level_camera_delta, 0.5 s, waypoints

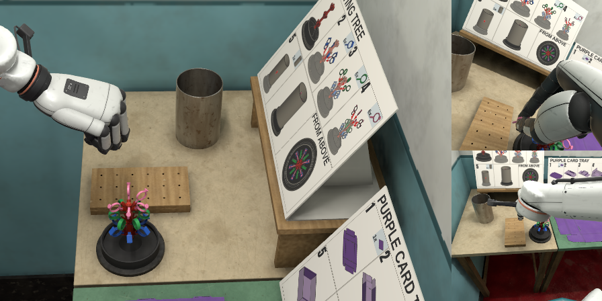R -157 978 1029, 20 97 13, 98 -19 -8, 0, tips 21 59 177, 24 74 178, 9 64 90, -14 61 80, -31 60 73. Base. Camera 1157, 4 69 72, 100 -6 0

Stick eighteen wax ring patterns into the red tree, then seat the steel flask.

R490498482509544500500t501506498i501494498m500500501r500500500l501500500 B500500500
